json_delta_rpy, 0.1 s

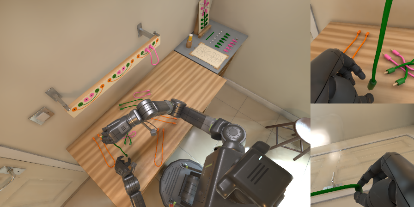R 526 26 455, 71 33 -63, -1 89 46, 1, tips 14 36 124, 16 59 126, 7 45 63, -10 42 56, -22 42 51. L 505 43 69, 16 -60 -78, -98 -17 -6, 17, tips 15 -25 125, 15 -69 125, 6 -43 74, -10 -40 66, -21 -39 60. Base. Camera 241 94 1100, 22 -42 -88, -91 -42 -2

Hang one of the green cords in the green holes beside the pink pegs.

{"right": {"grip": 0.00}, "left": {"position": {"x": 0.4, "y": -3.5, "z": -0.4}, "rotation": {"roll": 0.9, "pitch": -0.6, "yaw": 0.0}}}
